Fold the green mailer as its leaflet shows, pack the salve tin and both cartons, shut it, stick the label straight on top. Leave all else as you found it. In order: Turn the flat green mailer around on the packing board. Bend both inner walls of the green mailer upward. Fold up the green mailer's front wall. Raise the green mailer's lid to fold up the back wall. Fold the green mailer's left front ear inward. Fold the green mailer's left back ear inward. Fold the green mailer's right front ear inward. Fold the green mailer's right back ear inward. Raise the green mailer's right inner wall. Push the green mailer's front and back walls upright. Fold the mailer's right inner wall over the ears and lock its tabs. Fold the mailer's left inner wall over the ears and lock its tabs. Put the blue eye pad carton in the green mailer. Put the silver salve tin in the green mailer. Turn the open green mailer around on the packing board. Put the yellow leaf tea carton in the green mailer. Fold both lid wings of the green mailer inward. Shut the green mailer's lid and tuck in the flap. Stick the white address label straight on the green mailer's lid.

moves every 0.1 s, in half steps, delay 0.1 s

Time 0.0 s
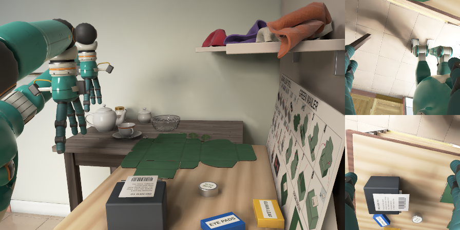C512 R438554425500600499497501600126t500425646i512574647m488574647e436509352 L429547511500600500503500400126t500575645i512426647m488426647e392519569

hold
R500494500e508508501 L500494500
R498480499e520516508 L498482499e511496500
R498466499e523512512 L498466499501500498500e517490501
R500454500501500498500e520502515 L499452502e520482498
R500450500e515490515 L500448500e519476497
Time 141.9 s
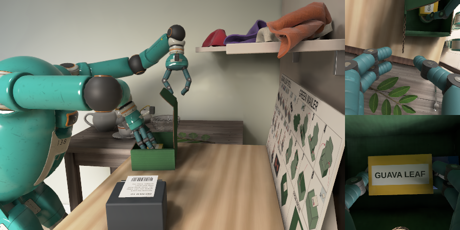C512 R479589509548588498495500400088t500444646i512549647m488549646e457529436 L503543549498595469400500507030t500524646i512477647m488477647e459520618

Rt500497500i500506500
Rt500499500m500504500
Rt500502500
hold
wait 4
R494482499
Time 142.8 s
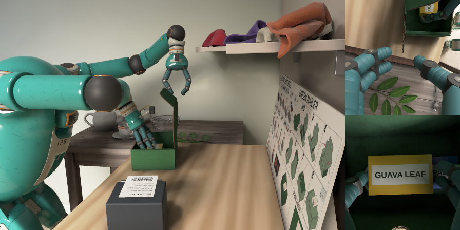C512 R479589509548588497495500400096t500442646i512556647m488556647e457529436 L503543549498595469400500507030t500524646i512477647m488477647e459520618

R488466500
R484456500
R484452498
R484440486
R481430470t500505500i500496500m500496500
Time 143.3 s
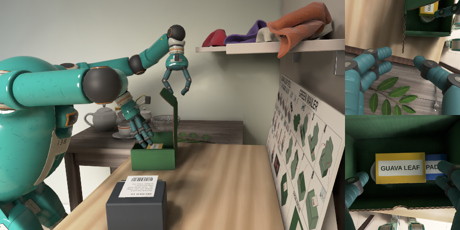C512 R476579508548588497495500400096t500442646i512556647m488556647e457524436 L503543549498595469400500507030t500524646i512477647m488477647e459520618

R482432446500498502500t500512500i500489500m500488500e467450442
R487442425503494506500t500512500i500488500m500488500
R491452412509478521500i500488500m500488500
R495456410516460536500t500505500i500488500m500488500
R497454410515446532500t500504500i500488500m500488500
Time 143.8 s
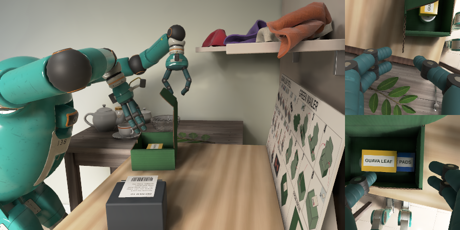C512 R472564493542591503502503400073t500454646i512544647m488544647e444514416 L503543550498595469400500507030t500524646i512477647m488477647e459520618

R499452411509438521500t500505500i500488500m500488500
R514450417501430506500t500508500i500488500m500488500
R534450430495426497500t500511500i500489500m500489500
R560456455495424493500t500512500i500494500m500495500
R582464480495424491500t500512500i500496500m500496500e549508531
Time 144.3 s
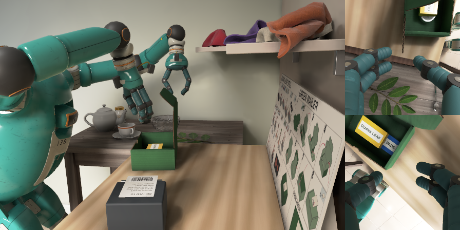C512 R476549469516595526562511422043t500465646i512526647m488526647e422512397 L503543549498595469400500507030t500524646i512477647m488477647e459520618

R588472495495424491500t500502499i500497499m500497499e566506547
R583478502492424489500t500504499i500494499m500494499
R563494505494426489500t500501500i500499500m500499500
R542510508495430491500t500506500i500498500m500498500
R521514505497454492500t500501501i500502501m500502501
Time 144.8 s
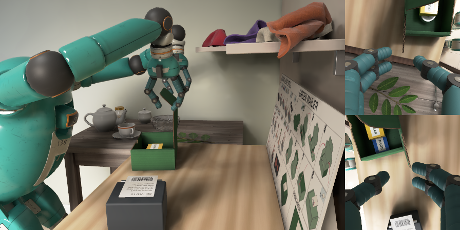C512 R496544469503595530598503481031t500473645i512521646m488521646e437515408 L503543549498595469400500507030t500524646i512477647m488477647e459521618

R507506503499482496500t500501500i500501500m500500501
Rt500501500i500502500m500502500
Rm500501500
R502502500t500503500i500497500m500496500 L500502498t500496500i500504500m500503500
R505522505t500505500i500495500m500495500 L494518487502500500500t500495500i500506500m500505500
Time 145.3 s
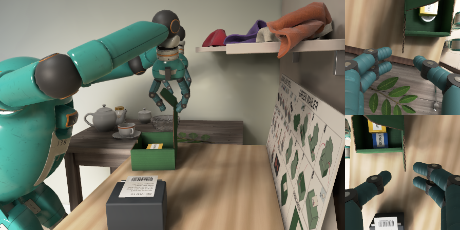C512 R497546469501596529600500495029t500476645i512523647m488523647e440516411 L503543549498595469400500507030t500524646i512477647m488477647e459521618

R508546513m500495500 L488538475t500495500i500506500m500505500
R506560515498498500500t500505500i500495500m500495500 L490554473t500495500i500505500m500505500
R503560518t500501500i500499500m500499500 L495558479502500500500t500497499i500503499m500502499
R500544514500498500500t500506498i500495498m500495498 L498548486t500491497i500508497m500507498
R499524508t500502500i500498500m500499500 L499530490t500498499i500503499m500502499
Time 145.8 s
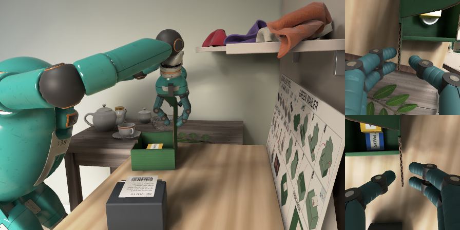C512 R499557472501596529600500496018t500481645i512517647m488516647e442521411 L501554544498596471400500507017t500517645i512484647m488483646e460526617

Rt500505499i500497499m500496499 L499514494t500494498i500505499m500505499
R500502500t500509497i500493498m500492498 Lt500503501i500497501m500499501
Rt500500501i500500501m500501501 Li500497501
Rt500500501i500500501m500499501 Lt500501502i500497501m500500501
Rt500500502i500499501m500498501 Lt500498502m500503501
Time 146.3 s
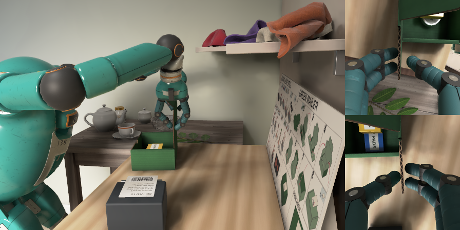C512 R499560473501596529600500496006t500488644i512512646m488512646e442523411 L501558543498596471400500507012t500515644i512486646m488486646e460528617

Rt500503501i500496501 Lm500504500
Rt500504500m500495500 Lt500495500m500505500
Rt500505500i500496500m500496500 Lt500494500m500505500
Rt500505500i500494500m500496500 Lt500494499m500505500
Rt500504498i500496498m500497498 Lt500498499i500502500m500502499
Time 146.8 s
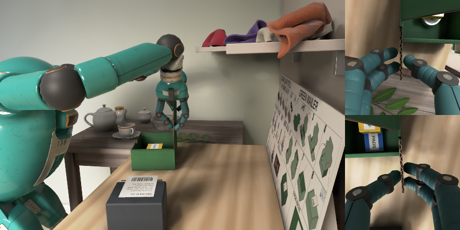C512 R499560473501596529600500496001t500491646i512509647m488508647e442523411 L501558543498596471400500507004t500509646i512485647m488491647e460528617

Rt500513493i500490495m500490495 Lt500490495i500509497m500508496
R500502500t500521487i500483491m500483491 Lt500482489i500516493m500515492
Rt500524485i500482490m500481490 Lt500477486i500518492m500519490
Ri500481490m500481490 Li500515493
Li500515493m500520490
hold
Rt500522487
hold
R498500500500502500500 L498500500500498500500
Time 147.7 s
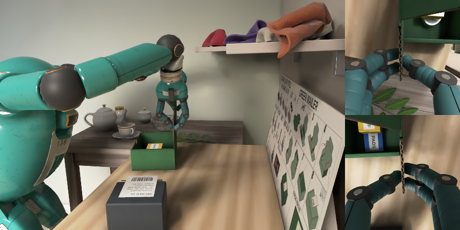C512 R499560473501596529600500496000t500493644i512507646m488507646e442523411 L501558543498596471400500507000t500506644i512491645m488492646e460528617

R492500501500518500500 L492500501500482500500
R484500502500538500500e479488479 L484500500500462500500
R479498507502558498500 L479498497500442498500
R477498511502570498500 L477498493499428496500
R482502517501578496500 L480500489497422494500
